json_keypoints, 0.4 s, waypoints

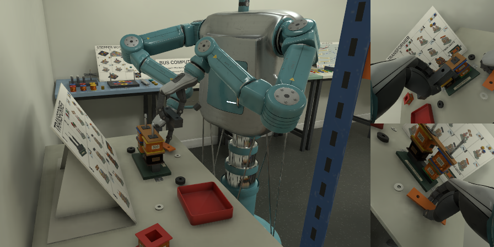R 359 -87 21, 3 0 -100, 100 1 3, 25, tips 15 26 124, 21 65 125, 4 66 126. L 419 65 180, 3 -1 -100, -97 24 -3, 20, tips 15 -28 124, 21 -64 125, 4 -64 126. Base. Camera 875 747 451, -56 -75 -34, -80 59 2
{"right": {"points": [355.5, -86.7, 141.3, 336.7, -87.0, 20.6, 381.6, -86.5, 22.0], "thumb": [14.7, 25.6, 124.0], "index": [21.2, 65.4, 125.5], "middle": [4.1, 65.9, 125.5]}, "left": {"points": [415.1, 66.3, 300.2, 399.3, 69.7, 179.5, 438.5, 59.9, 180.9], "thumb": [15.2, -28.4, 124.2], "index": [20.6, -63.7, 125.3], "middle": [3.8, -64.1, 125.9]}, "base": [0.0, 0.0, 0.000]}

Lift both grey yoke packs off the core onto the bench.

{"right": {"points": [355.4, -86.9, 141.5, 344.1, -87.2, 21.1, 374.1, -86.9, 22.0], "thumb": [15.2, 40.6, 120.1], "index": [20.8, 56.3, 123.1], "middle": [4.1, 60.3, 123.4]}, "left": {"points": [382.9, 104.7, 191.5, 373.8, 106.6, 71.1, 398.9, 100.3, 71.9], "thumb": [17.2, -50.4, 117.0], "index": [20.1, -49.4, 120.6], "middle": [4.2, -55.6, 122.6]}, "base": [0.1, 0.0, 0.000]}
